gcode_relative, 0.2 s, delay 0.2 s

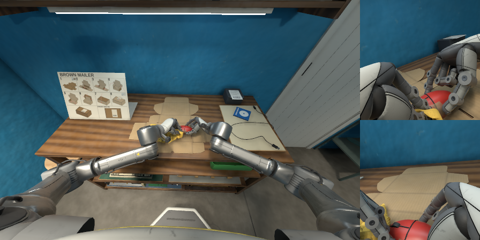R 590 -18 848, -1 71 -71, 100 2 1, 27, tips 14 23 133, 14 86 136, 7 48 68, -11 47 60. L 565 30 856, 18 -47 -87, -92 24 -32, 0, tips 18 -46 134, 27 -55 136, 4 -50 135, -11 -47 129. Base. Head 3 47. Camera 131 5 1429, 68 3 -74, 5 -100 0

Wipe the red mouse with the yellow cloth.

T1 G91 G1 X0.0 Y0.0 Z0.0 A0.0 B0.0 C0.0 S12.2
T2 G91 G1 X-1.1 Y-2.3 Z0.5 A0.0 B0.2 C0.1 S0.0
